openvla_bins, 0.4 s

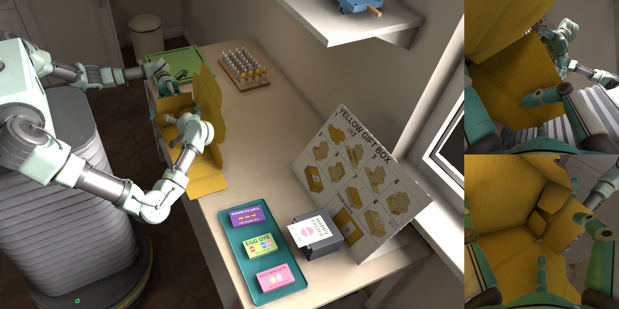R -184 -125 1370, -33 -24 91, -20 -93 -32, 140, tips 0 -108 131, 55 32 147, -55 32 147. L -217 -193 1404, 39 73 -57, 4 -63 -78, 142, tips 0 -22 113, 96 -57 127, -98 -57 126. Base. Camera 1036, 2 -67 -74

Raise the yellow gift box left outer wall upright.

128 128 128 128 128 128 254 128 132 130 128 128 128 128 128 128 128 128 128 128 128 128 253 128 129 130 128 133 130 129 130 129 128 128 128
